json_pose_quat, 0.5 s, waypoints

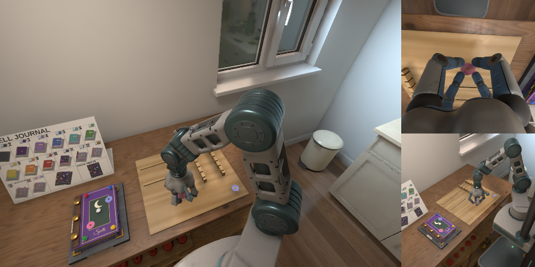R 394 83 105, 0 0 -100, 63 78 0, 31, tips 0 -24 157, 24 0 158, 0 26 157, -25 0 157. Base. Camera 18 136 795, 69 -24 -69, -33 -94 0
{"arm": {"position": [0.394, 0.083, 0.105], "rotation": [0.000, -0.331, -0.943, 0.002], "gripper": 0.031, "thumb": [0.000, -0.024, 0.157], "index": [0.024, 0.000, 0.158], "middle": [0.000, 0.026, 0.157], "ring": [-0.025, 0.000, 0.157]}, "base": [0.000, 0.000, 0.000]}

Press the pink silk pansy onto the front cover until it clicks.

{"arm": {"position": [0.403, 0.280, 0.105], "rotation": [0.000, -0.331, -0.944, -0.001], "gripper": 0.016, "thumb": [0.000, -0.021, 0.156], "index": [0.019, 0.000, 0.156], "middle": [0.000, 0.022, 0.156], "ring": [-0.022, 0.000, 0.156]}}
